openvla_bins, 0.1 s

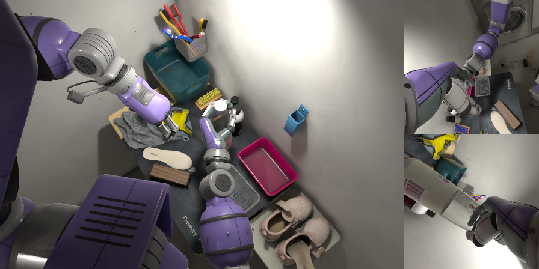R 76 -68 806, 63 -72 30, -78 -54 32, 3, tips 16 37 121, 21 61 121, 5 50 123, -12 55 119. L -110 -14 695, 3 42 91, -89 -41 22, 46, tips 15 -16 124, 23 -78 125, 6 -77 125, -10 -40 66. Camera 957, -5 -44 -90

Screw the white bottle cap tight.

132 127 128 128 131 133 1 128 128 128 128 128 128 128 128 128 128 128 128 128 128 128 128 128 128 123 128 128 128 128 128 128 128 128 128 128 128 128
